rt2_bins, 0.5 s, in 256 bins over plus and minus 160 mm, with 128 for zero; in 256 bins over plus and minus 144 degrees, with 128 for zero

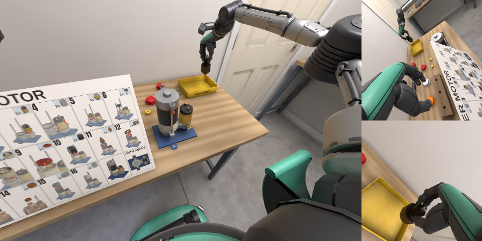R 678 -421 174, 1 -20 -98, 100 6 0, 19, tips 16 28 124, 25 64 125, 7 61 125, -10 43 56, -22 42 51. L 495 212 337, 1 0 -100, -18 98 0, 41, tips 15 -19 124, 24 -75 126, 6 -75 126, -10 -40 66, -21 -39 59. Base. Camera 137 -34 421, 60 -30 -75, -39 -92 5

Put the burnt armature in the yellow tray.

0 130 118 111 128 128 126 243 128 128 128 127 127 128 128 128 129 128 128 128 128 128 128 128 128 128 128 128 128 146 128 128 128 128 128 128 128 128 128 128 128 128 128 128 128 128 128 128
